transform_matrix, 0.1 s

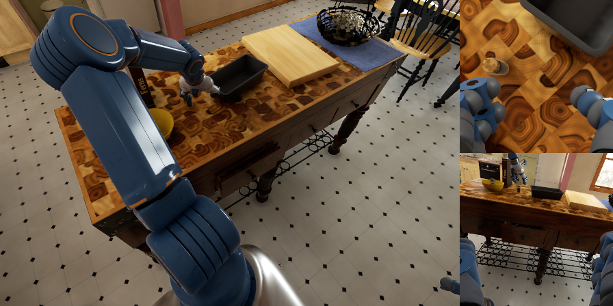R 452 -129 187, -3 99 -13, 99 5 10, 115, tips 0 -72 116, 15 70 117, -15 70 117. L 302 660 111, 28 33 -90, 77 -64 0, 65, tips 0 45 116, 15 -43 117, -15 -43 117. Camera 21 60 669, 32 48 -82, 83 -56 0
right matrix: -0.107 0.994 -0.033 0.452 0.128 0.047 0.991 -0.129 0.986 0.102 -0.133 0.187; gripper: 0.115; thumb: 0.000 -0.072 0.116; index: 0.015 0.070 0.117; middle: -0.015 0.070 0.117
left matrix: 0.574 0.769 0.282 0.302 0.693 -0.640 0.332 0.660 0.436 0.004 -0.900 0.111; gripper: 0.065; thumb: 0.000 0.045 0.116; index: 0.015 -0.043 0.117; middle: -0.015 -0.043 0.117

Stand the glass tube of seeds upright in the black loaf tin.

right matrix: -0.107 0.994 -0.033 0.452 0.129 0.047 0.991 -0.129 0.986 0.102 -0.133 0.187
left matrix: 0.569 0.774 0.278 0.301 0.698 -0.633 0.335 0.662 0.436 0.004 -0.900 0.111; gripper: 0.059; thumb: 0.000 0.039 0.116; index: 0.015 -0.037 0.117; middle: -0.015 -0.037 0.117
